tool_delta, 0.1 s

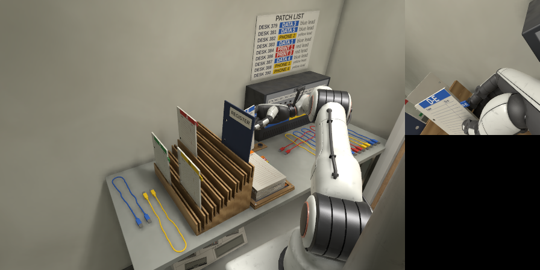R 209 517 903, -66 23 -72, -72 9 69, 5, tips 21 53 176, 34 79 178, 9 80 177, -14 57 93, -30 56 84. Base. Camera 705, -1 53 85, 100 1 0

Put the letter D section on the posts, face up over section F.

R496500502500507501495t500502500i500497500m500496500r500500501l500500500
